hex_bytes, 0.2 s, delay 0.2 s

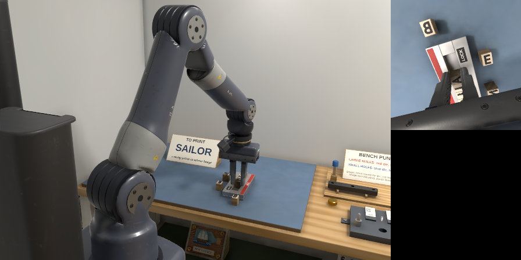R 131 491 1016, 0 100 1, -93 0 38, 19. Base. Camera 537, 0 31 95, 100 0 0

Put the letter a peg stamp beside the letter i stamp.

800800800800808800B5B800800800
